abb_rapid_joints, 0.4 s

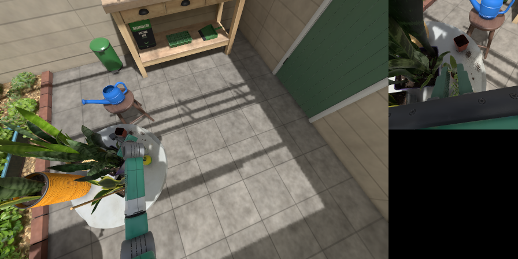R joints 86 -27 -99 88 10 -64 113, 429 409 819, 33 64 -70, 93 -35 12, 16. Torso joints 315. Camera 256 3 1523, 36 2 -93, 5 -100 0
MoveAbsJ [85.5,-27.1,-99.3,88.1,10.2,-64.1,113.4], vmax, fine, tool0;
g_MoveTo 16.0;
Set_torso [314.7];

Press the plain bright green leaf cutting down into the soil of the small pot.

MoveAbsJ [87.3,-28.0,-101.7,87.6,7.6,-65.3,115.0], vmax, fine, tool0;
g_MoveTo 15.5;
Set_torso [313.8];
